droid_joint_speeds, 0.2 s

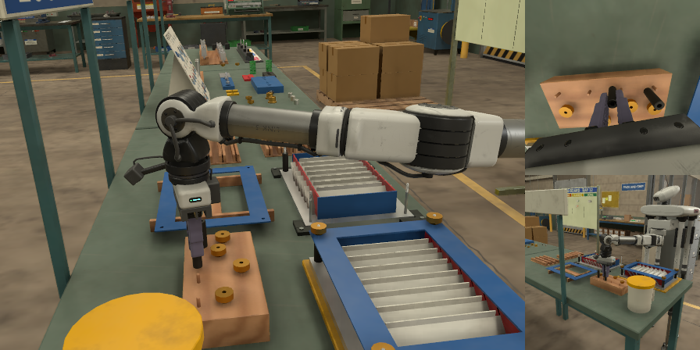R joints -22 99 93 46 82 94 -32, 925 -11 91, 0 0 -100, 14 -99 0, 14. Torso joints 688. Base. Camera 897 719 488, -11 -93 -36, -99 13 -3

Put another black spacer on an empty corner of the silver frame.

[0.02, 0.16, -0.06, -0.02, -0.07, 0.16, -0.02, 1.00, 0.000, 0.000, 0.000, 0.00]
